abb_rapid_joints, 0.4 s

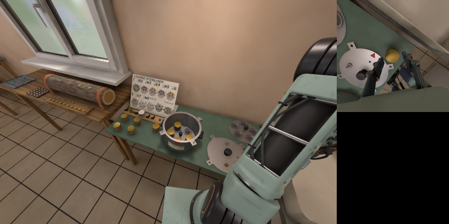R joints 30 34 -33 120 32 35 -28, 253 -348 93, 0 0 -100, -84 -54 0, 65. Torso joints 366. Base. Camera 1 144 724, 70 7 -71, 11 -99 0
MoveAbsJ [29.7,33.9,-32.8,120.0,31.9,35.1,-27.5], vmax, fine, tool0;
g_MoveTo 64.5;
Set_torso [365.9];
Set_base [0.0,0.0,0.0];

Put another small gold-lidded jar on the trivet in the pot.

MoveAbsJ [32.4,37.5,-29.3,119.8,35.0,31.4,-29.9], vmax, fine, tool0;
Set_base [0.0,0.2,0.0];
